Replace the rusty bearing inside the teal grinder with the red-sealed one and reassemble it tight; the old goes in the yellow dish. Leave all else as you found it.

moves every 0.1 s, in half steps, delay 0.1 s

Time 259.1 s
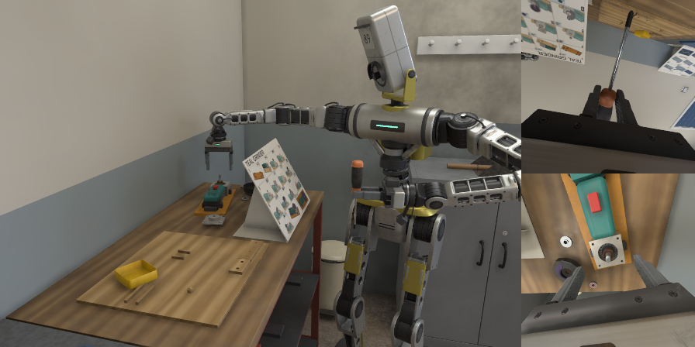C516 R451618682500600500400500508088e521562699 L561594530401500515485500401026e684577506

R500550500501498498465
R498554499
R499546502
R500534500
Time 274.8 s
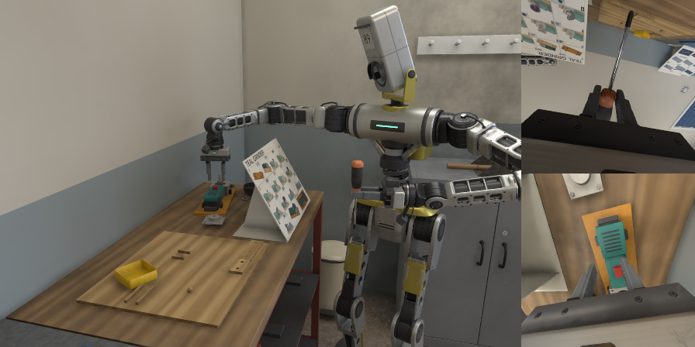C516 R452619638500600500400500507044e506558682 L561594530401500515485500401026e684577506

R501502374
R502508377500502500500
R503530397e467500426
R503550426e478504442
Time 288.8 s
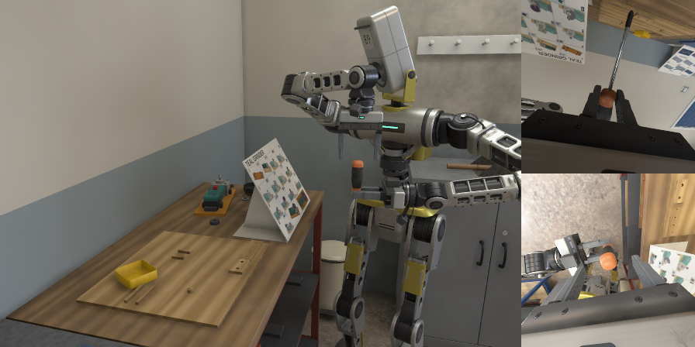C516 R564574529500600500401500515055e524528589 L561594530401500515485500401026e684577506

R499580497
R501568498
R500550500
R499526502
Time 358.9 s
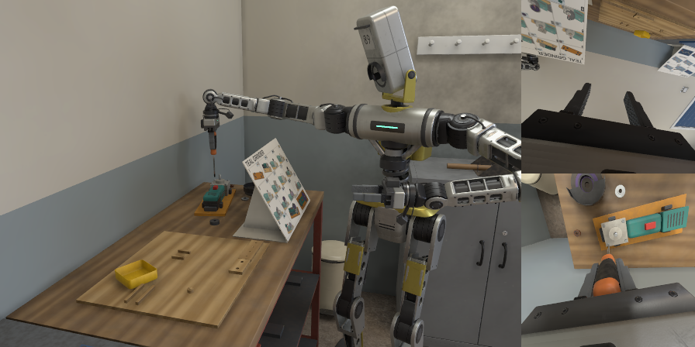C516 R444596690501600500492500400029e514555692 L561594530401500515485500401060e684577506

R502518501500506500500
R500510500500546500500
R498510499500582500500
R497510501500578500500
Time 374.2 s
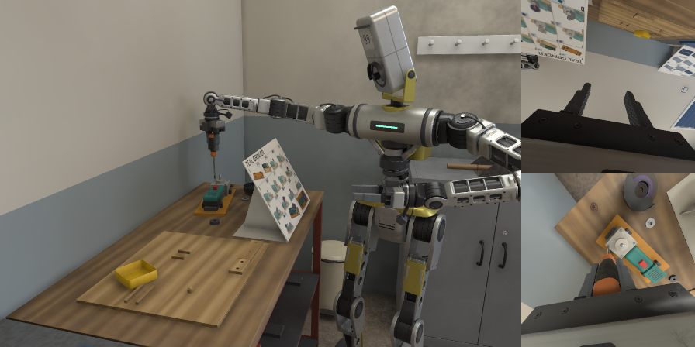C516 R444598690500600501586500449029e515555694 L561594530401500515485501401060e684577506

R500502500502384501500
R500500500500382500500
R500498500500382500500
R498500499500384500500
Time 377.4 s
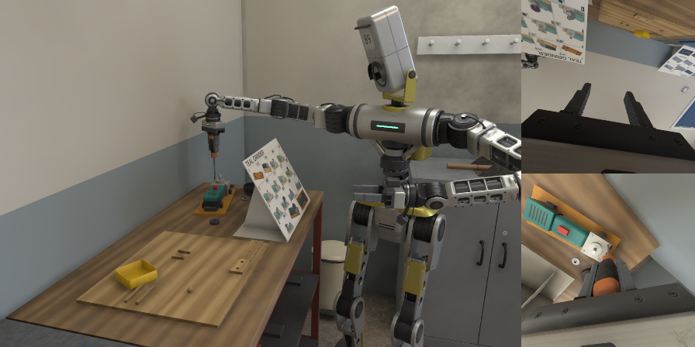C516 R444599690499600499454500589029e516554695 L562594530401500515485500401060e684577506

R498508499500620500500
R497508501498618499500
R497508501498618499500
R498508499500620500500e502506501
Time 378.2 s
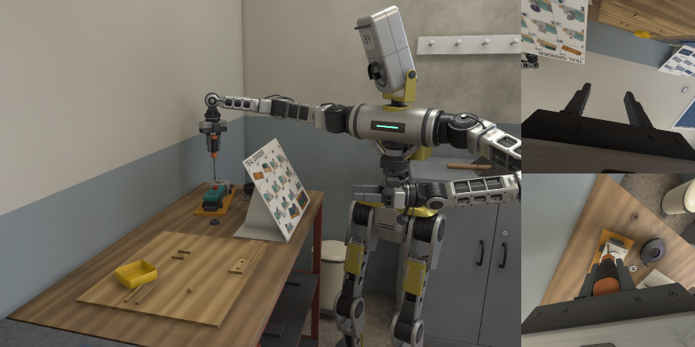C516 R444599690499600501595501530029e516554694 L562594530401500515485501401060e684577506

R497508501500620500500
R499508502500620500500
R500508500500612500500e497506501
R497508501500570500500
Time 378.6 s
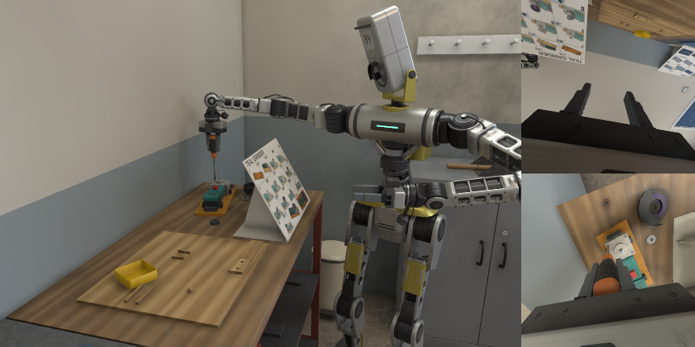C516 R445599690500600501584500446029e516554694 L562594530401500515485501401060e684577506

R497508501501526498500
hold
R500508500500502500500
hold
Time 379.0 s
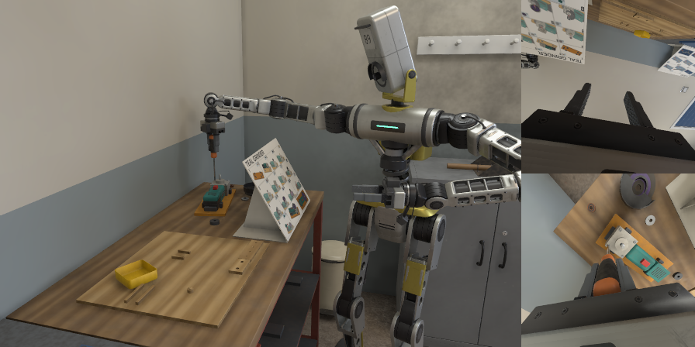C516 R444599690500600501571500430029e515555694 L562594530401500515485501401060e684577506

hold
R497498501
R497490501501492498500
R500488500500452500500
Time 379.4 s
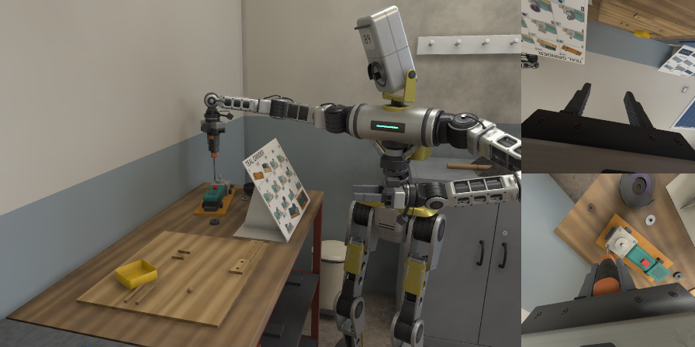C516 R444599690500600501571500430029e515555694 L561594530401500515485500401060e684577506

R500492500500408500500
R500498500500388500500
R498500499500384500500
R500500500499382502500
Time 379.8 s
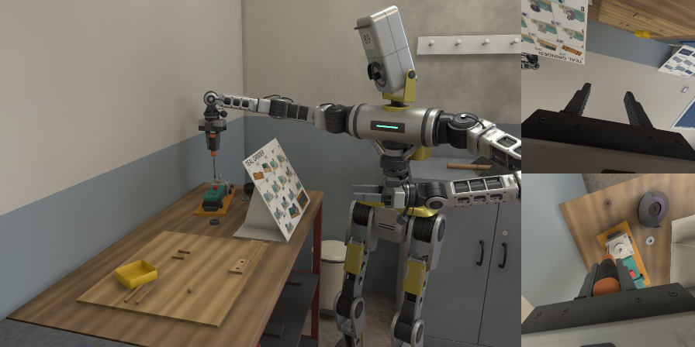C516 R444598690500600501599500490029e515554694 L561594530401500515485500401060e684577506

R500500500499382502500e504504505
R500500500502384501500
R500500500502384501500
R500500500500382500500
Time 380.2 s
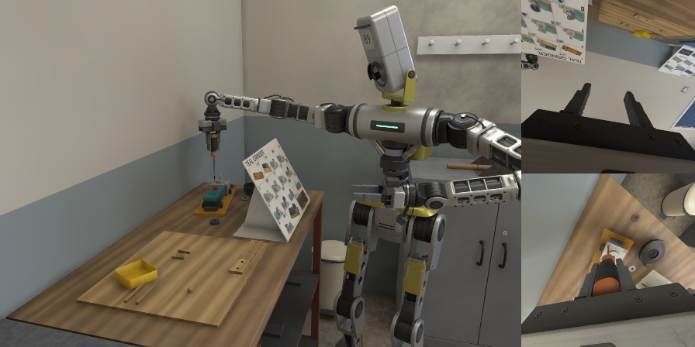C516 R444598690499600501579501561029e516554694 L561594530401500515485500401060e684577506

R500498500500382500500
R500498500500382500500
R500500500500382500500e500506500
R500500500500384500500
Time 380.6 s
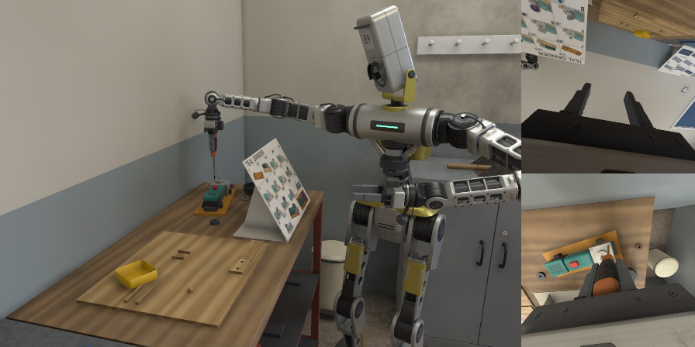C516 R444598690499600500492500600029e516554694 L561594530401500515485500401060e684577506

R501500498500384500500
R501500498501382498500
R500498500500382500500
R500500500500382500500
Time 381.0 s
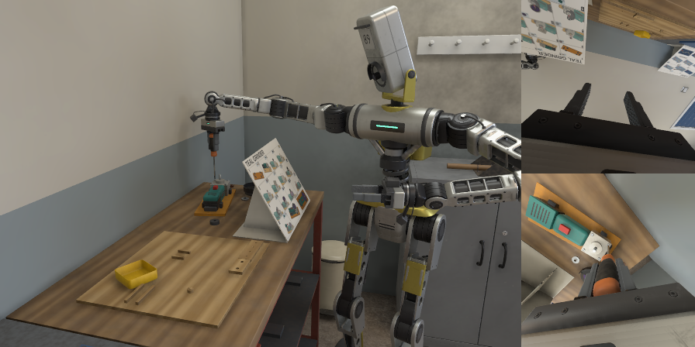C516 R444598690500600499418500558029e516554694 L561594530401500515485500401060e684577506

R502500501500382500500
R500500500500382500500e497506498
R500500500500384500500
R500500500500384500500
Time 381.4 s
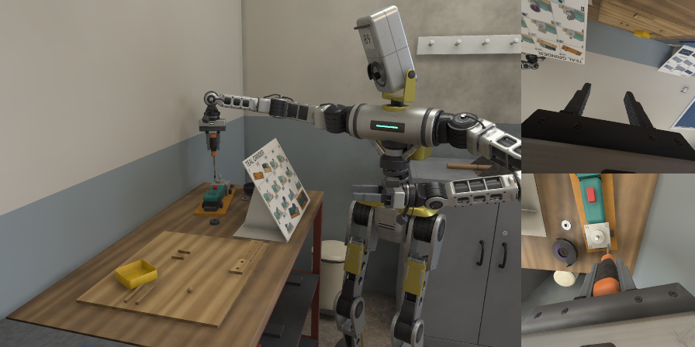C516 R444598690500600499403500474029e515554694 L561594530401500515485501401060e684577506

R500500500500390500500
R500508500500430500500
R500516500500482500500
R502512501500544500500
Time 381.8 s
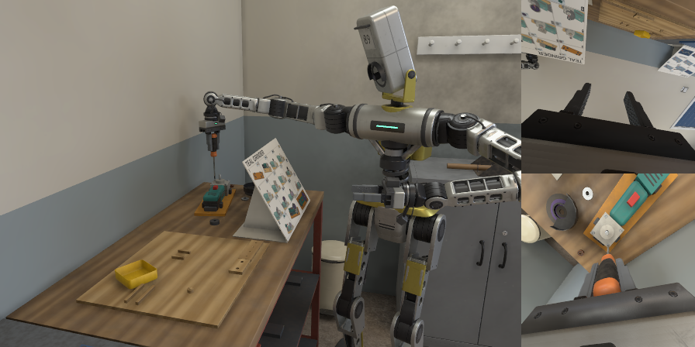C516 R444599690501600499437500422029e515554694 L561594530401500515485500401060e684577506

R500508500500592500500
R498508499501614498500
R498508499501620498500e500506500
R500508500500620500500e502508504
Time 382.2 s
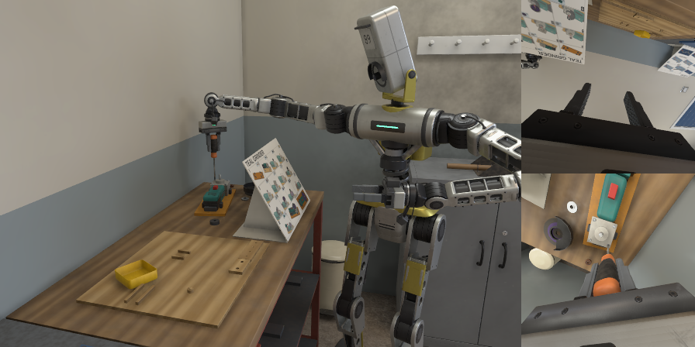C516 R444599690500600499403500477029e516554694 L562594530401500515485500401060e684577506

R500508500498618499500
R499508502498618499500
R498508499499620497500
R498508499501620498500
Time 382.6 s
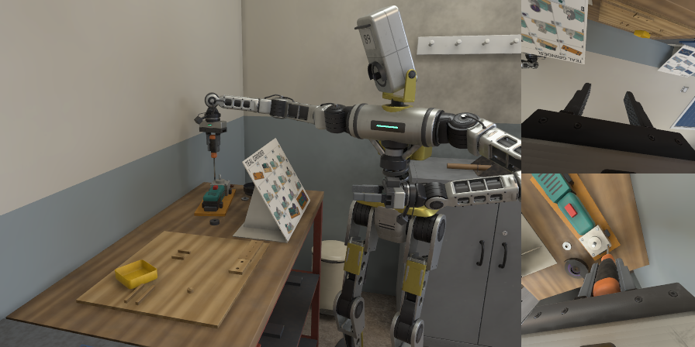C516 R444599690499600499414500551029e516554695 L562594530401500515485500401060e684577506

R498508499500620500500
R500508500498620499500
R499508502498620499500e502506501
R498508499500618500500
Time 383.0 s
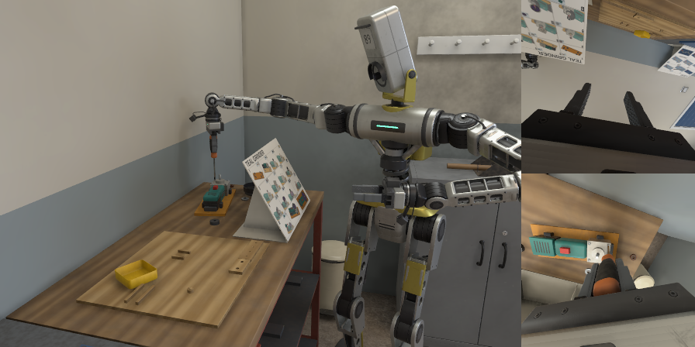C516 R444599690499600500485500599029e516553695 L562594530401500515485501401060e684577506

R498508499500618500500
R497508501500620500500
R497508501498620499500
R497508501500620500500
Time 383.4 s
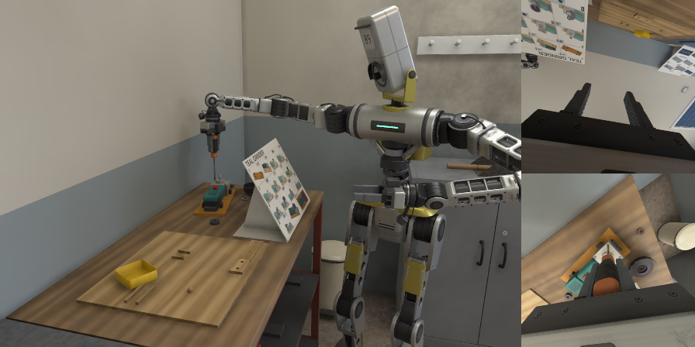C516 R444599690499600501566500575029e516554695 L562594530401500515485501401060e684577506

R500508500500620500500e499508502
R500508500500618500500
R497508501500618500500
R497508501500620500500
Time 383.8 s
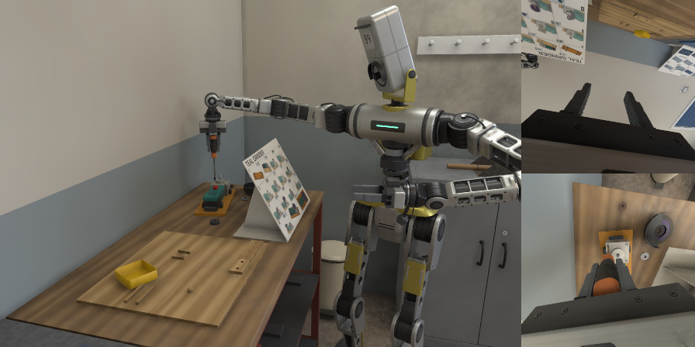C516 R445599690499600501599501487029e516554694 L562594530401500515485500401060e684577506

R497508501500612500500
R497508501500570500500
R497508501500528500500
hold
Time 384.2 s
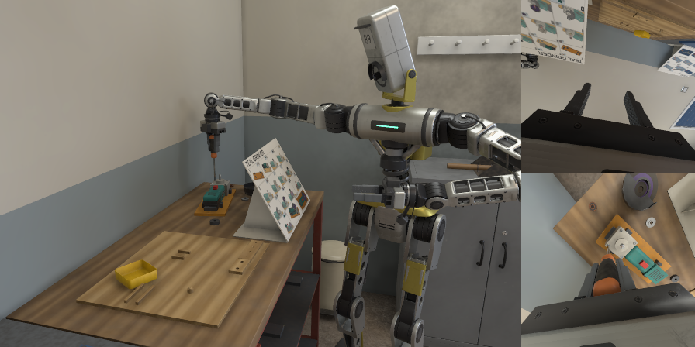C516 R444599690500600500573500432029e516554694 L562594530401500515485501401060e684577506

hold
R500498500
R500488500500492500500
R499488502500452500500
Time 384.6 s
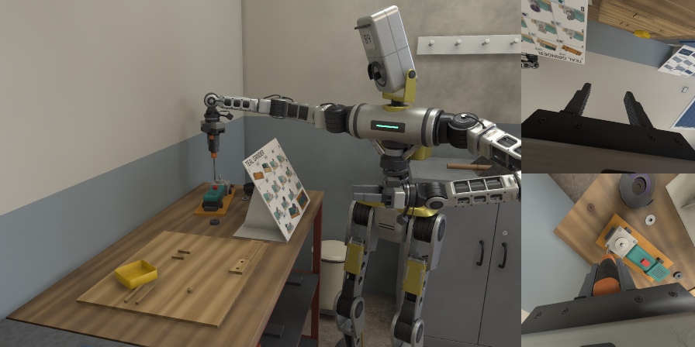C516 R444599690500600501571500430029e516554694 L561594530401500515485501401060e684577506

R500494500502408501500
R498498499502386501500
R498498499500382500500e500504500
R500500500500384500500
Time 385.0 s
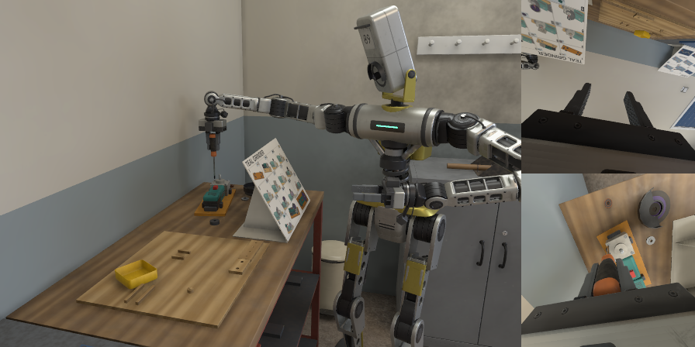C516 R444598690499600501600501490029e516554694 L561594530401500515485500401060e684577506

R500500500500384500500
R500500500500382500500
R500500500500382500500
R500500500502384501500
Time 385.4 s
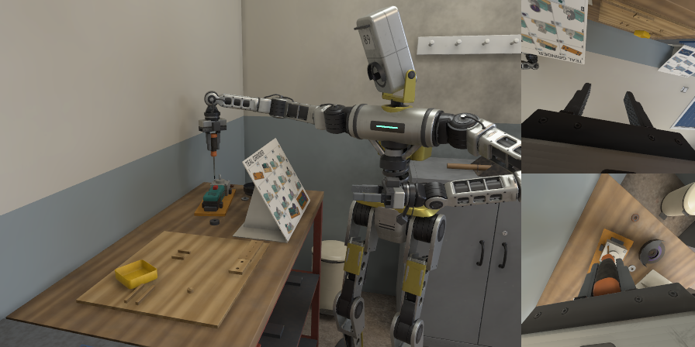C516 R444598690499600500571501570029e516553694 L561594530401500515485500401060e684578506

R500498500502384501500e499502502
R500498500500382500500
R500500500498382499500
R500502500500382500500
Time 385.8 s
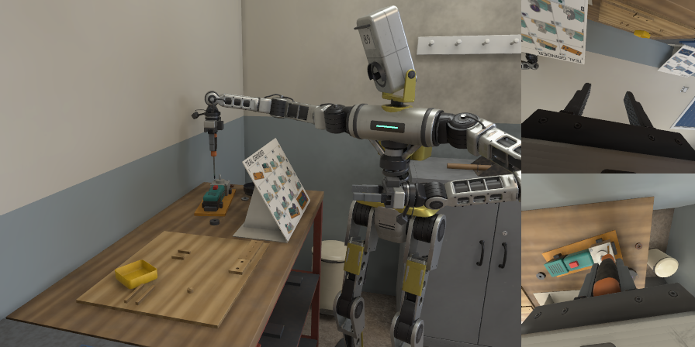C516 R444598690499600500492500600029e516553694 L561594530401500515485500401060e684577506

R501500498500382500500
R501498498500382500500e498506499
R500498500500384500500
R500500500500384500500
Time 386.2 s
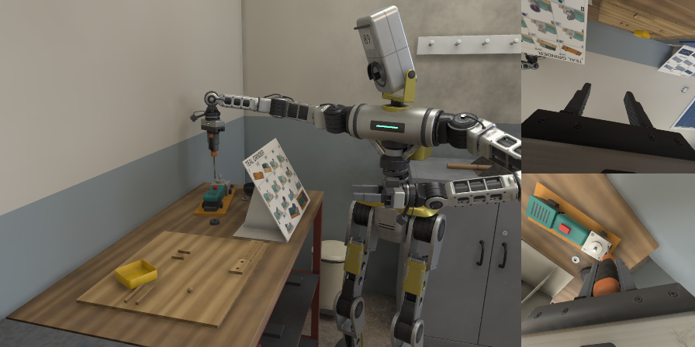C516 R444598690499600499418500558029e516554694 L561594530401500515485500401060e684577506

R500500500500382500500
R500500500500382500500
R500500500500382500500
R500500500500382500500
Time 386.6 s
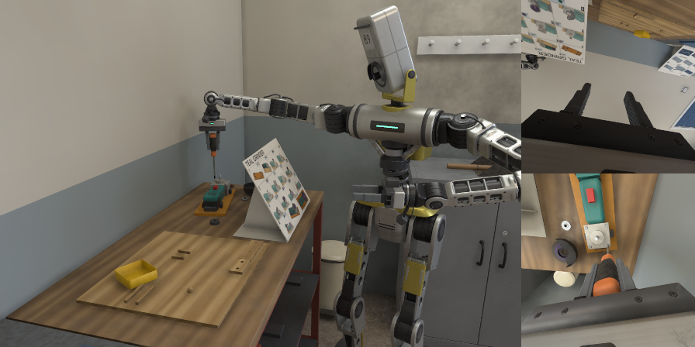C516 R444598690500600499403500474029e515553694 L561594530401500515485500401060e684577506

R500502500500390500500e498506499
R502510501500432500500
R500518500500482500500
R500514500500540500500
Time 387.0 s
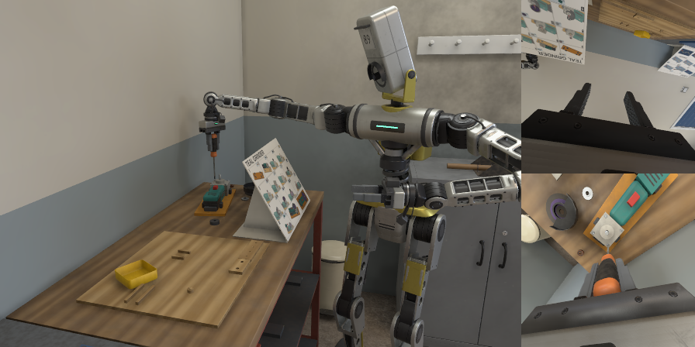C516 R444599690501600499436500423029e515554694 L561594530401500515485501401060e684577506

R500508500501584498500
R498508499501604498500
R500508500501608498500
R500508500500608500500
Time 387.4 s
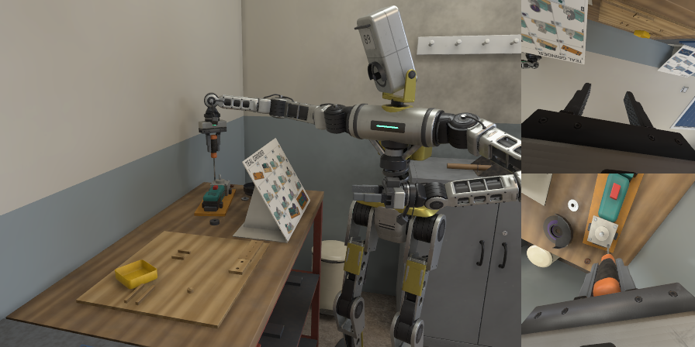C516 R444599690500600499404500472029e516553694 L562594530401500515485500401060e684577506

R500508500498608499500e501506503
R499508502498608499500
R498508499499610497500
R498508499501610498500
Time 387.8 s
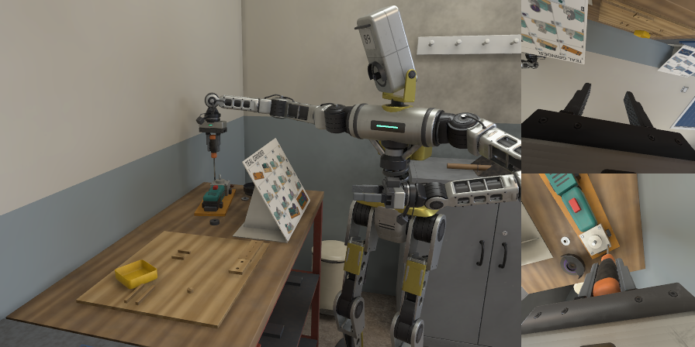C516 R444599690499600499408500539029e516554695 L562594530401500515485500401060e684577506

R500508500500608500500
R499508502498608499500
R499508502498610499500
R498508499500612500500e499506502
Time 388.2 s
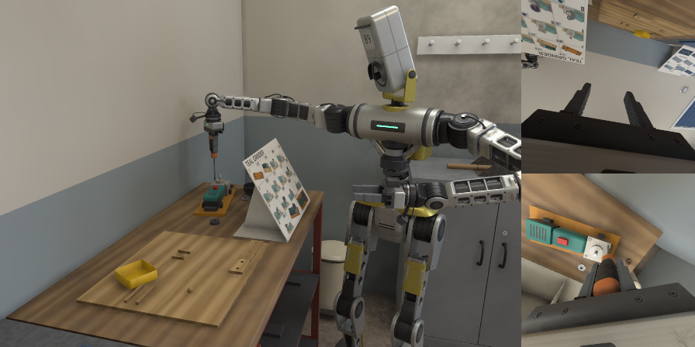C516 R444599690499600499463500593029e516553695 L562594530401500515485501401060e684577506

R498508499500604500500
R497508501498568499500
hold
hold
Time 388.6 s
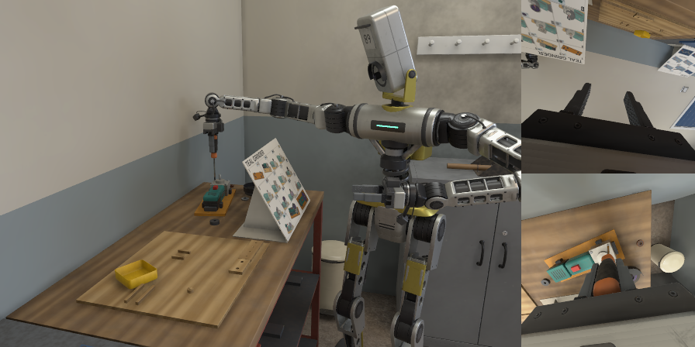C516 R444599690499600500527500596029e516554695 L562594530401500515485500401060e684577506

hold
R498508499500490500500
R498506499500474500500
R500500500500478500500
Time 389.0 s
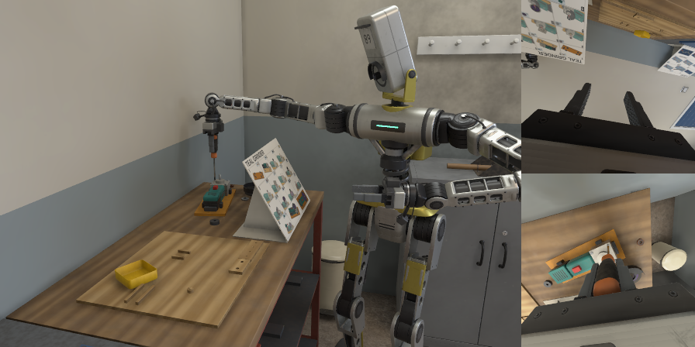C516 R444599690499600500523500597029e516554695 L562594530401500515485501401060e684577506

R499490502498484499500
R499480502498456499500
R501478498500418500500
R502482497502398501500
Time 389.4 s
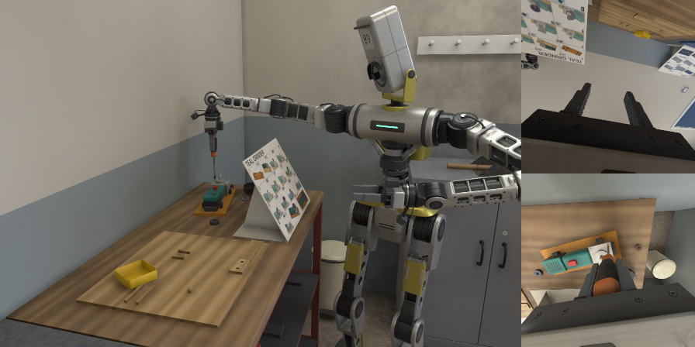C516 R444597690499600499494501600029e516553694 L561594530401500515485500401060e684577506

R499484494500394500500
R498490489500396500500
R499496483500396500500
R500498478500394500500e495508497
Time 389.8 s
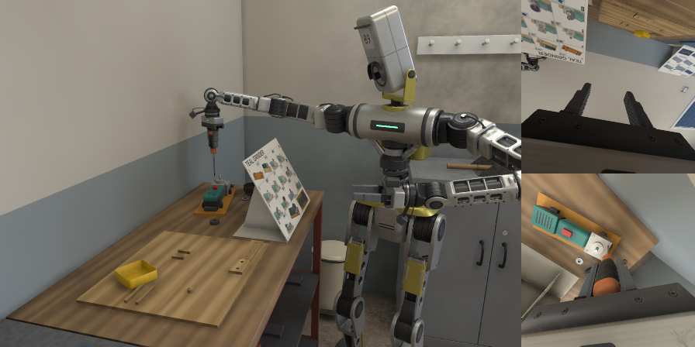C516 R444594689500600499432500574029e515553694 L561594530401500515485500401060e684577506

R500500478500394500500
R498502477500396500500
R498502477500396500500
R498500477498394499500
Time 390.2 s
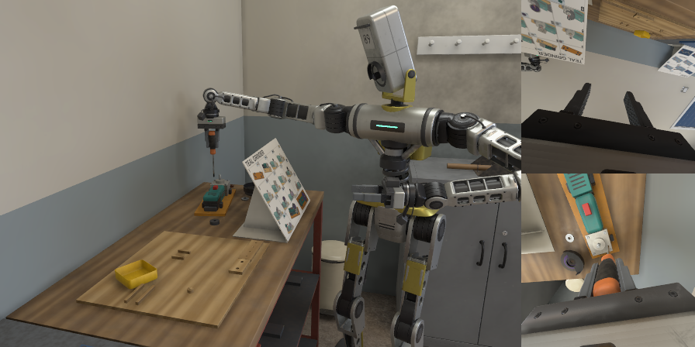C516 R444594684500600499400500495029e514554692 L561594530401500515485500401060e684577506

R497502479500394500500
R499502480500396500500
R500500478500396500500
R498500477500394500500
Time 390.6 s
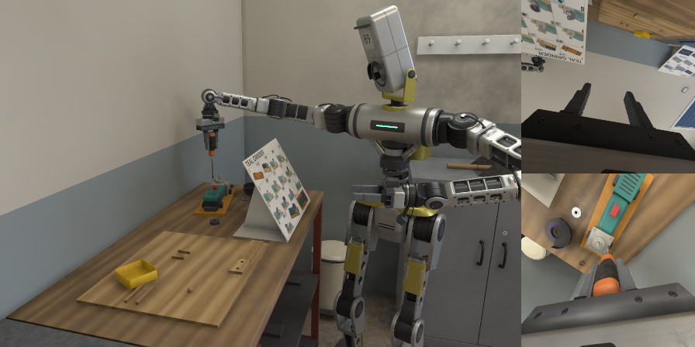C516 R444595680501600499426500432029e513554691 L561594530401500515485500401060e684577506

R499502480500402500500
R499502487501440498500
R501500496500478500500
hold
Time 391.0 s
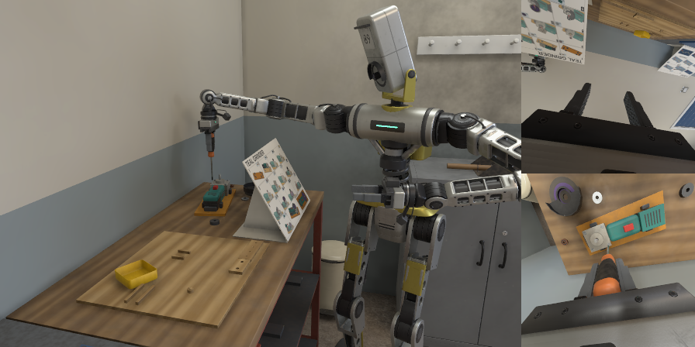C516 R443595675501600500484500401029e512554690 L561594530401500515485500401060e684577506

hold
R499508502
R497518501
R497522501
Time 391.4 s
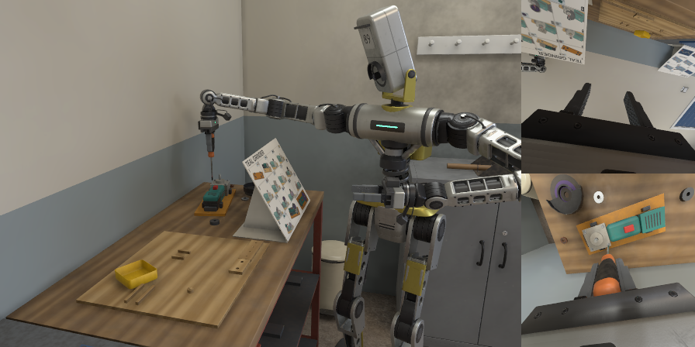C516 R443596676501600500484500401029e512554690 L561594530401500515485500401060e684577506

R500520500500508500500
R500510500500548500500
R499508502500590500500e501506503
R499508502500610500500e499506502
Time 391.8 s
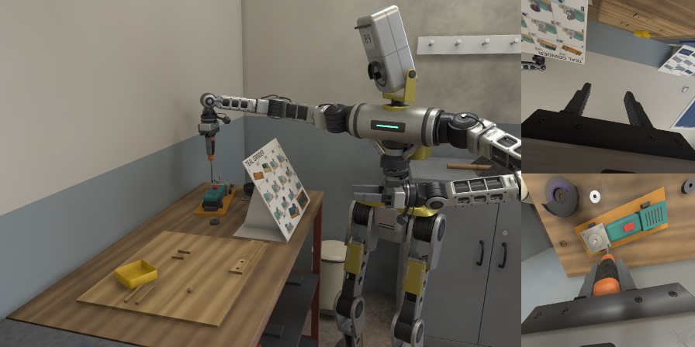C516 R443598676500600499461500408029e513554691 L562594530401500515485500401060e684577506

R498506499501616498500e500504500
R500506500500616500500
R499506502500616500500
R499506502500616500500
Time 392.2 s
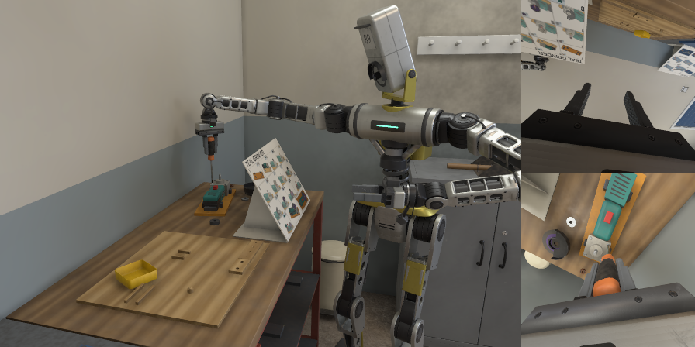C516 R443599676500600499409500458029e513554691 L562594530401500515485500401060e684577506

R497506501501618498500
R497506501500618500500
R499506502500616500500
R499506502500616500500
